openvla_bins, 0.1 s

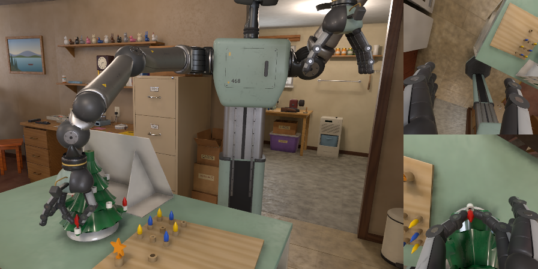R -336 226 762, -7 97 23, -100 -7 2, 9, tips 0 -15 145, 23 77 145, 0 12 147, -23 84 143. L 353 -176 743, -2 98 20, -100 -4 9, 126, tips 0 76 145, 23 -74 147, 0 -74 147, -23 -74 147. Base. Camera 471, 2 -98 -20

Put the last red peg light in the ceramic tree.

128 131 129 128 128 128 0 128 125 129 128 128 128 128 132 130 128 127 129 128 128 128 128 128 128 255 128 128 128 128 128 128 128 128 128 128 128 128 128 128 128
